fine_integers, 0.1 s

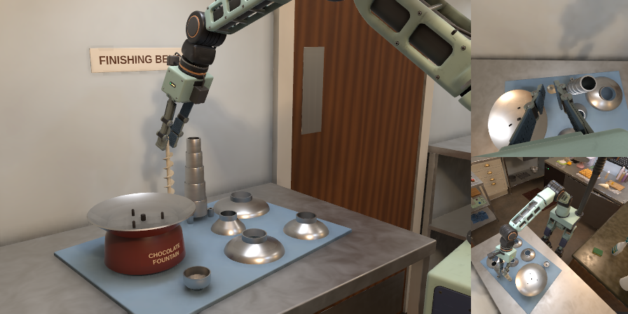R 769 47 236, 45 7 -89, 15 -99 0, 25. Base. Camera -83 669 444, 69 -69 -24, -71 -71 -1
76926,4682,23625,-30131,-2296,-7261,2474,0,0,0

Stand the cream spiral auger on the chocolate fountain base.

77138,4611,23325,-30121,-2282,-7292,2476,-23,-18,-4
